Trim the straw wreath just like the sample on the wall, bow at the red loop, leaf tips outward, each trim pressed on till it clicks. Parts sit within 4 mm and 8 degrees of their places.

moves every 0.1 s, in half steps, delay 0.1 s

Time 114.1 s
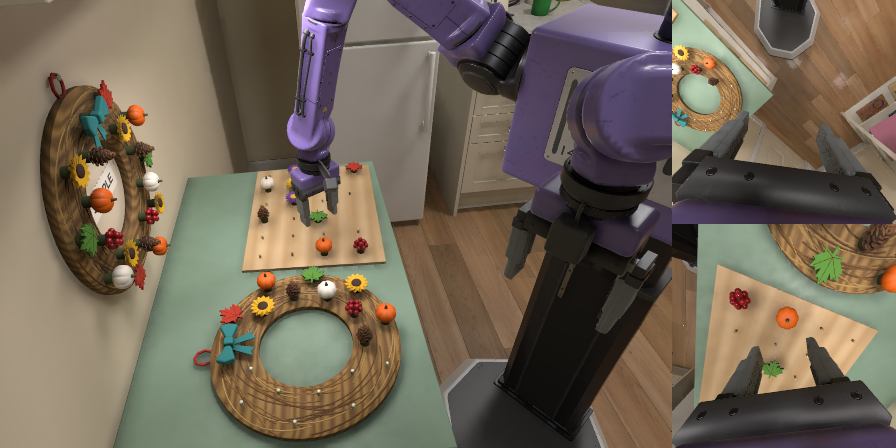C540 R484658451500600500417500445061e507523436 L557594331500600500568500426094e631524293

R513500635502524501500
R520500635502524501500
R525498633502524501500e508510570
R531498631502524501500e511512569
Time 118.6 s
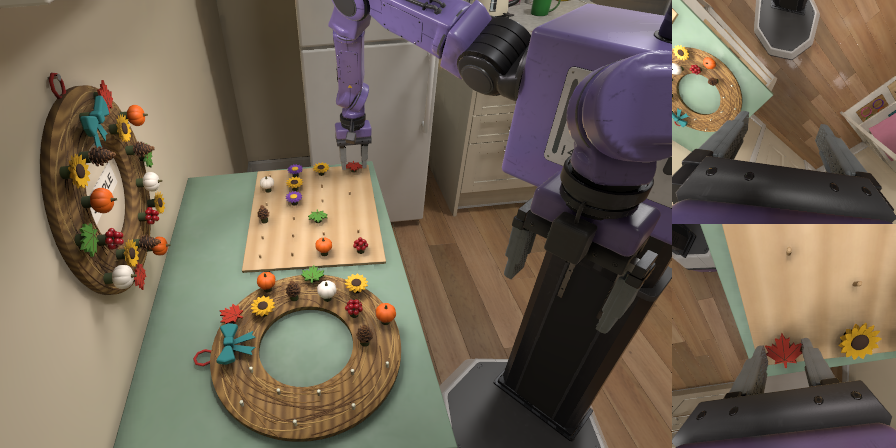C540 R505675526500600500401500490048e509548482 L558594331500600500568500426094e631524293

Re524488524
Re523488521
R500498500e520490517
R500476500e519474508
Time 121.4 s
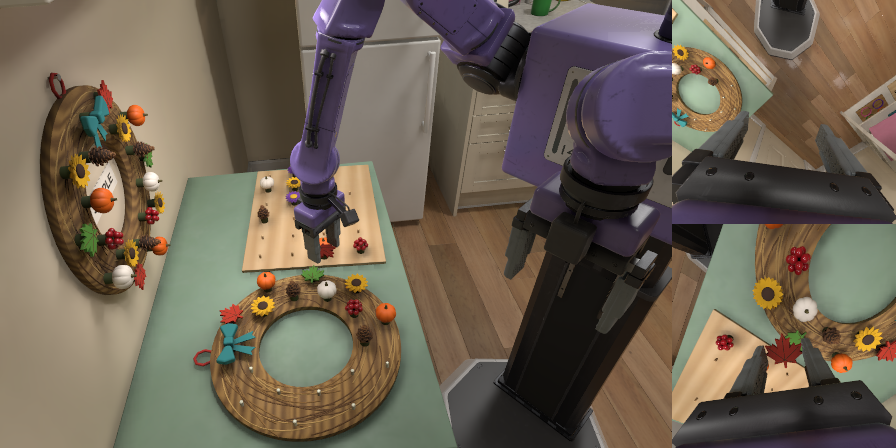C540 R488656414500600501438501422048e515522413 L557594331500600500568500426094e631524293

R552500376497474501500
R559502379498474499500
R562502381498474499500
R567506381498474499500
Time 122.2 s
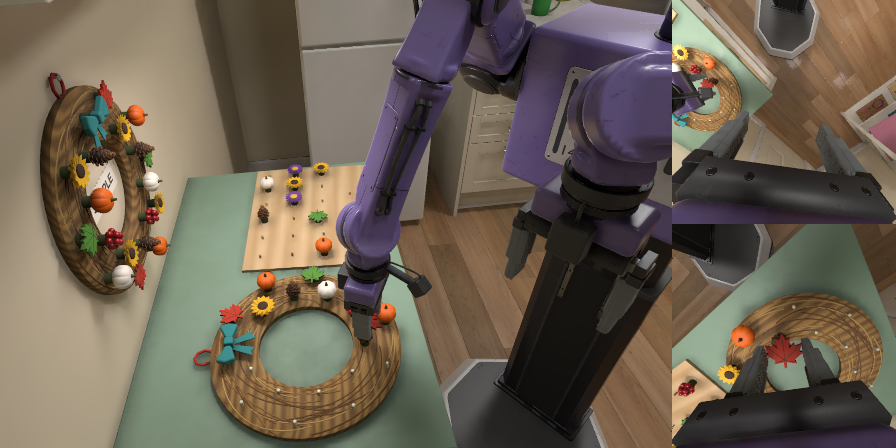C540 R509658370500600501467501406048e538526387 L558594331500600500568500426094e631524293

R512500477498494499500
R504500493
hold
hold
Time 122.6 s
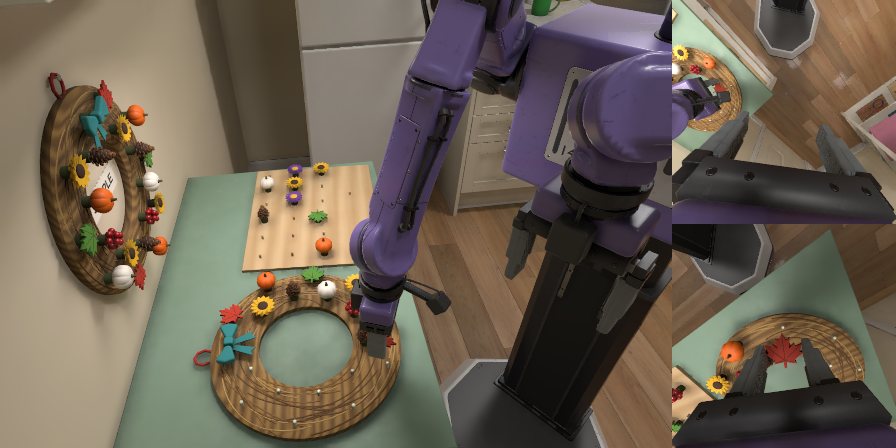C540 R513658364500600500472500404048e539527385 L558594331500600500568500426094e631524293

hold
hold
hold
hold
Re484498510
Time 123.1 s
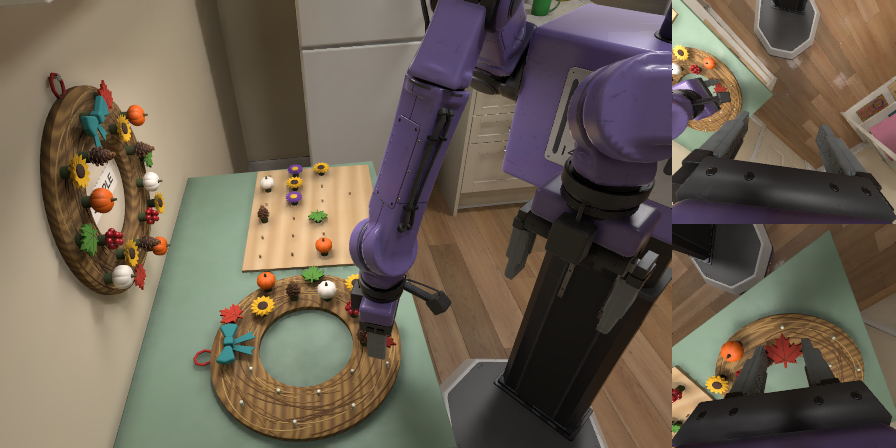C540 R513658363500600500472500404048e539527385 L558594331500600500568500426094e631524293

Re470496518
Re461496523
Re463498523
Re463500523
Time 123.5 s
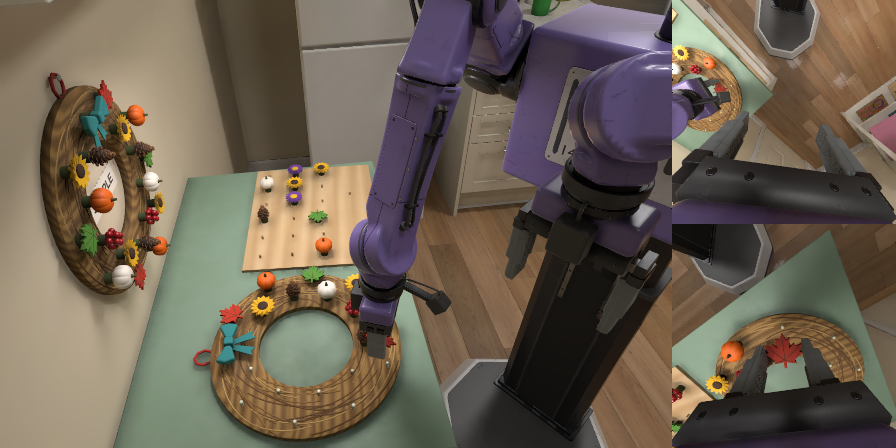C540 R513658363500600500472500404048e535526388 L558594331500600500568500426094e631524293

Re465500524
Re465502524
Re464504526
R507502499503500499500e473506517
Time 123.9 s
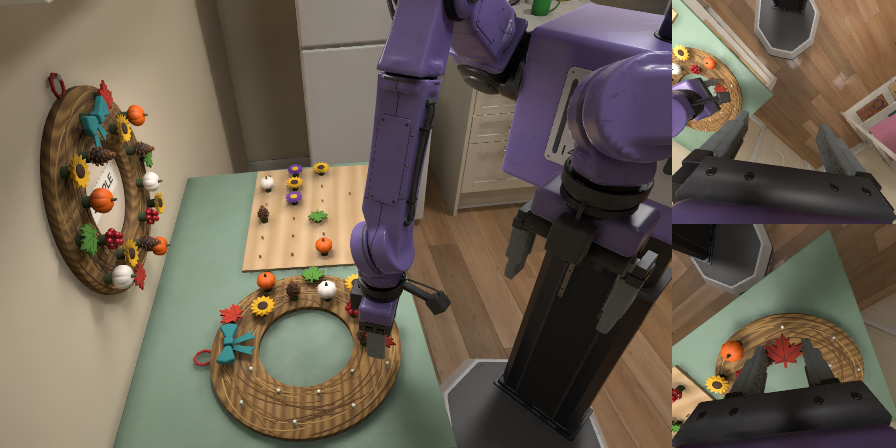C540 R513658363500600500472500404048e528526392 L558594331500600500568500426094e631524293

R520504497509502496500e488510501
R523522494511502497500e499524481
R516550495e492546469
R508568497503500499500
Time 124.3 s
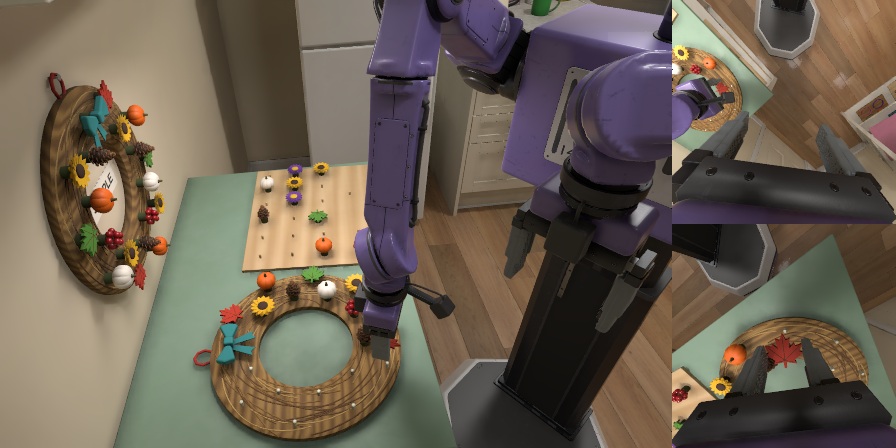C540 R515659363502600504472505404048e525528393 L557594331500600500568500426094e631524293

R500562500
R499546502
R499534502
R502524501
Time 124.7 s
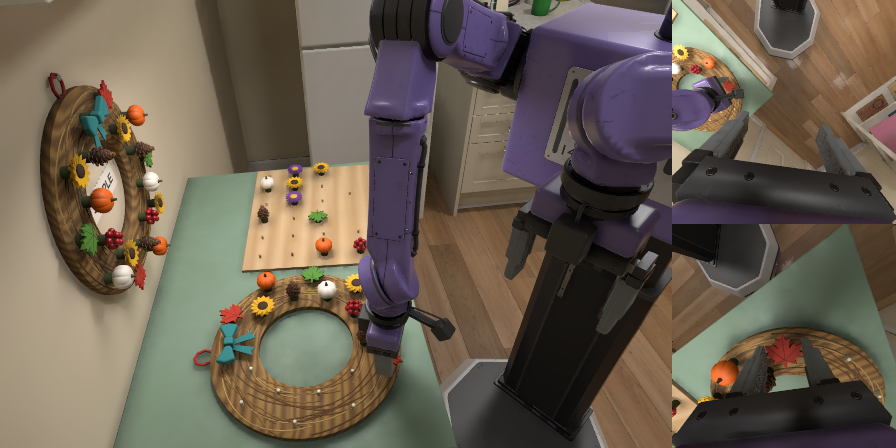C540 R516670363502600506472506404048e523537388 L557594331500600500568500426094e631524293

R500514500
R500510500
hold
hold
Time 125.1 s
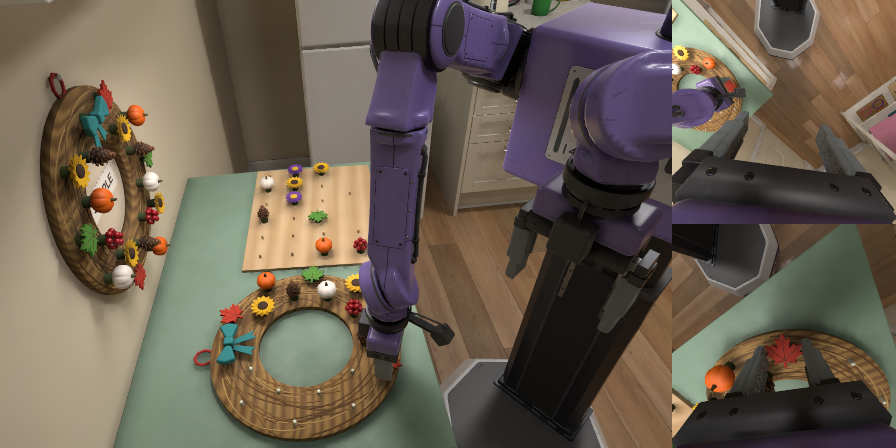C540 R516673363502600506472506404048e523539387 L558594331500600500568500426094e631524293

hold
R500502500
R500496500
hold
hold
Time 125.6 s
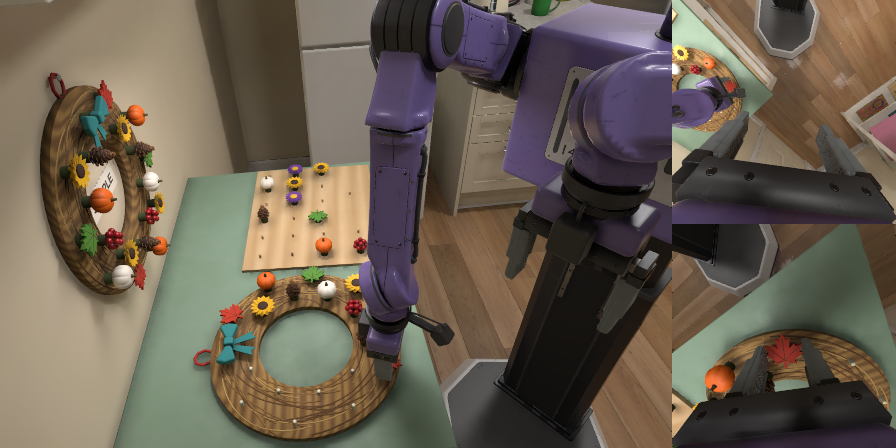C540 R516673363502600506472506404048e523539387 L558594331500600500568500426094e631524293

hold
hold
R500496500
hold
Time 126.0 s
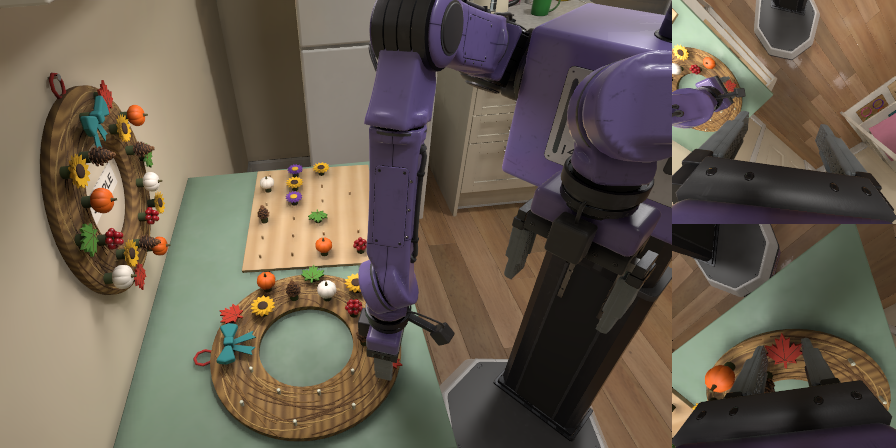C540 R516672363502600506472506404048e523539387 L558594331500600500568500426094e631524293

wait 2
R500500500
R500502500500500500514
R500502500500500500513
hold
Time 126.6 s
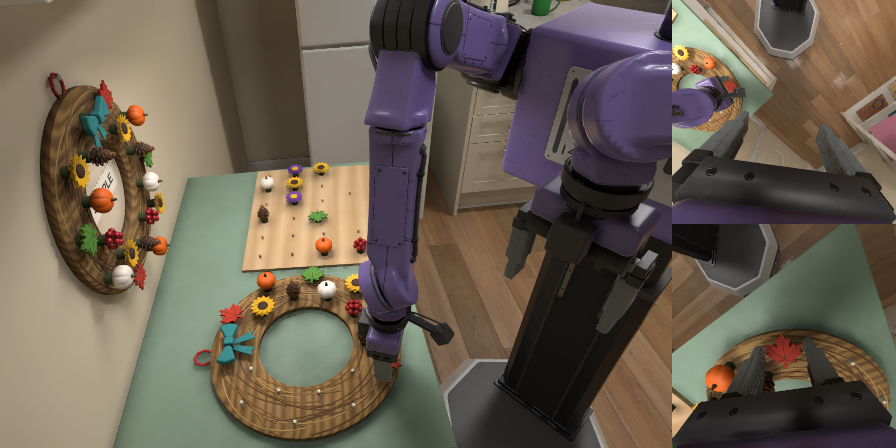C540 R516672363502600506472506404062e523539387 L558594331500600500568500426094e631524293

hold
hold
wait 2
R497458505
R489418517
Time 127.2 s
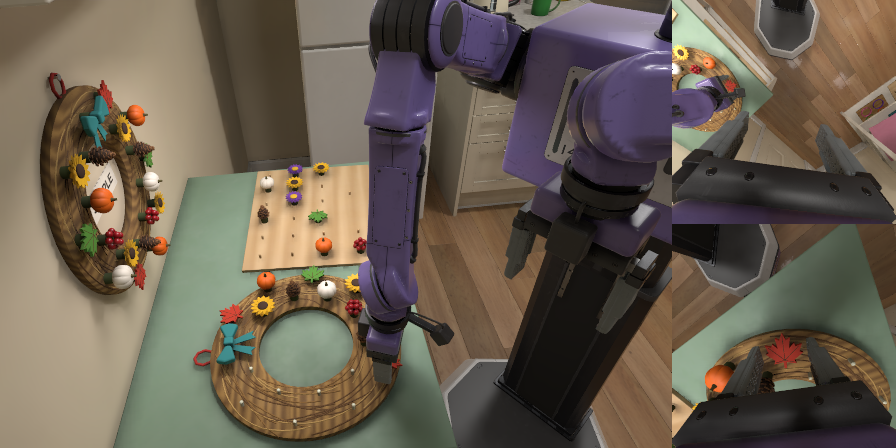C540 R516672363502600506472506404061e523539387 L558594331500600500568500426094e631524293

R469410547
R451436580
R436468604500500500500e456464583
R428488611
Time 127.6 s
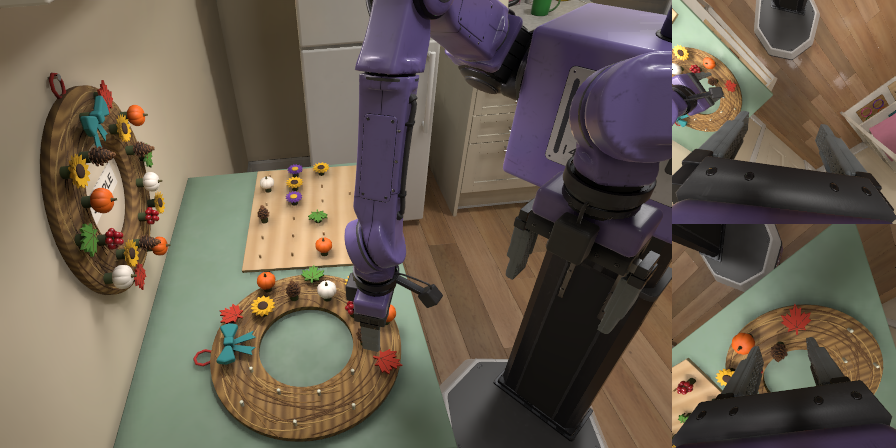C540 R510659372502600505472506404061e522527397 L558594331500600500568500426094e631524293

R428500616500498500500
R430500617500498500500
R436500618
R440498620499500502500
